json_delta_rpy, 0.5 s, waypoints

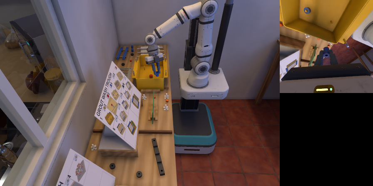R 187 -305 181, 31 17 -94, -48 88 0, 20. Base. Camera 1245 -277 964, -73 -11 -67, -8 99 -8

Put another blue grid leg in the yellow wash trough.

{"arm": {"position": {"x": -67.4, "y": 5.7, "z": -82.0}, "rotation": {"roll": 0.2, "pitch": 0.4, "yaw": 24.6}, "grip": 0.00}, "base": {"forward": -0.2, "left": 0.0, "turn_left": 0.0}}
